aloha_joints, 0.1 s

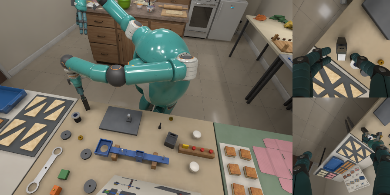R joints 115 100 -62 116 117 -107 -36, 330 -334 454, 27 -2 -96, 9 100 0, 126, tips 0 -75 146, 12 74 147, -12 74 147. L joints 102 6 -80 53 96 -84 -26, 473 -136 143, 0 0 -100, 5 100 0, 44, tips 0 31 146, 12 -30 146, -12 -30 146. Torso joints 486. Base. Camera 518 600 805, -41 -55 -73, -83 56 4
[1.783, 0.097, -1.404, 0.918, 1.672, -1.470, -0.457, 0.35, 0.000, 0.031, 0.146, 0.012, -0.030, 0.146, -0.012, -0.030, 0.146, 2.013, 1.739, -1.081, 2.032, 2.038, -1.870, -0.637, 1.00, 0.000, -0.075, 0.146, 0.012, 0.074, 0.147, -0.012, 0.074, 0.147, 0.486, 0.000, 0.000, 0.000]

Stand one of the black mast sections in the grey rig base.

[1.747, 0.080, -1.413, 0.900, 1.654, -1.448, -0.466, 0.35, 0.000, 0.031, 0.146, 0.012, -0.030, 0.147, -0.012, -0.030, 0.147, 2.013, 1.738, -1.081, 2.031, 2.037, -1.871, -0.636, 1.00, 0.000, -0.075, 0.146, 0.012, 0.074, 0.147, -0.012, 0.074, 0.147, 0.486, 0.000, 0.000, 0.000]
